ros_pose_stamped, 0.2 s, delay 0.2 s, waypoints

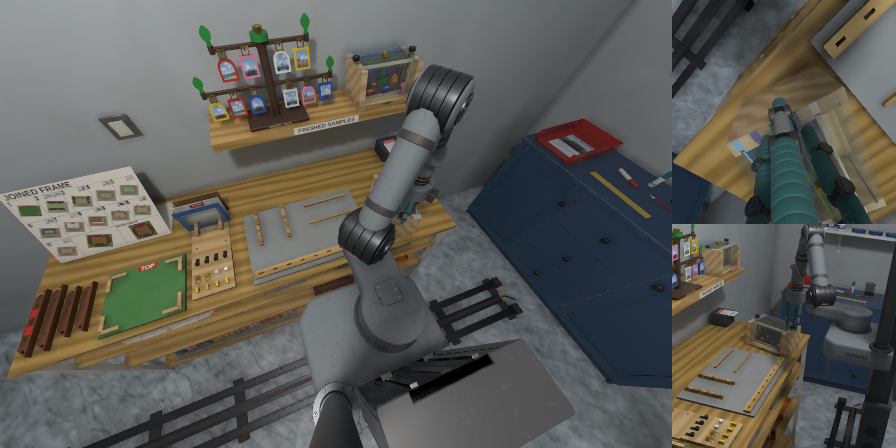R 380 -263 158, 0 0 -100, 4 100 0, 39. Camera 5 145 864, 51 -18 -84, -34 -94 0
pose: {position: {x: 0.3803, y: -0.2631, z: 0.1580}, orientation: {x: -0.019, y: -1.000, z: 0.000, w: 0.000}}
gripper: {position: 0.0394}

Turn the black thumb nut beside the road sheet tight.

pose: {position: {x: 0.3807, y: -0.2629, z: 0.1577}, orientation: {x: 0.448, y: -0.894, z: -0.001, w: -0.001}}
